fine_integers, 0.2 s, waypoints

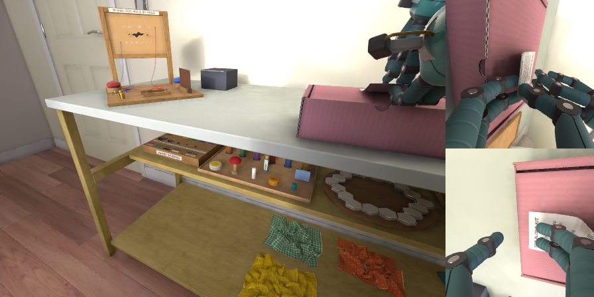R 702 -166 896, 29 11 -95, -95 12 -27, 44, tips 0 -31 146, 12 30 146, -12 30 147. L 594 -147 885, 86 -8 -51, 51 3 86, 0, tips 0 7 143, 12 -8 146, -12 -3 144. Base. Head 17 25. Camera 183 27 936, 86 26 -43, 29 -96 0
70242,-16629,89596,-19006,21197,-1585,4386,0,-3102,14557,1152,3005,14647,-1151,2983,14671,59437,-14739,88517,15838,15549,8219,0,0,684,14318,1151,-805,14551,-1151,-338,14371,0,0,0,2958,4446

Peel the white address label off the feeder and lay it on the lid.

70333,-15990,88128,-19141,21454,-1911,4383,0,-3059,14591,1151,3043,14665,-1152,2973,14677,59428,-14771,88561,15837,15551,8219,0,0,526,14295,1151,-752,14538,-1151,-100,14311,20,-3,0,2936,4446
